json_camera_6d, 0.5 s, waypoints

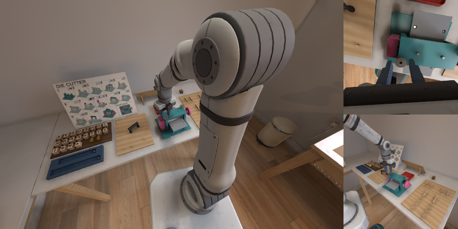R -35 5 674, 0 66 75, 78 -47 42, 34. Base. Camera 657, 0 -66 -75
{"arm": {"position": [-0.035, 0.005, 0.674], "rotation": [-0.625, -0.586, 0.516, 0.780, -0.467, 0.416], "gripper": 0.034}, "base": [0.000, 0.000, 0.000]}

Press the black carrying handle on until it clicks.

{"arm": {"position": [-0.060, -0.005, 0.663], "rotation": [-0.864, -0.379, 0.332, 0.504, -0.647, 0.572], "gripper": 0.030}, "base": [0.000, 0.000, 0.000]}
